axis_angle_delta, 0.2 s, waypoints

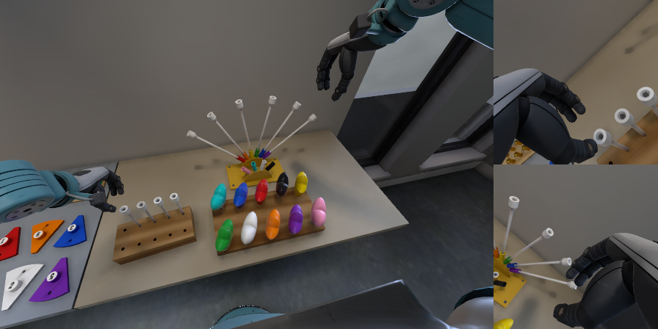R 489 -300 422, 0 0 -100, 100 0 0, 36, tips 15 21 124, 24 72 125, 7 73 125. L 451 257 209, 0 0 -100, -100 0 0, 35, tips 15 -22 124, 24 -72 125, 6 -72 125. Base. Head -13 48. Camera 124 -18 627, 65 -15 -74, -23 -97 0

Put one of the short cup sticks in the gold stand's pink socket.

right position: 0.0 0.0 0.0; gripper: 3.6; thumb: 0.0 0.0 0.0; index: 0.0 0.0 0.0; middle: 0.0 0.0 0.0
left position: 0.0 0.0 -0.3; gripper: 3.5; thumb: 0.0 0.0 0.0; index: 0.0 0.0 0.0; middle: 0.0 0.0 0.0
base: 0.0 0.0 0.0
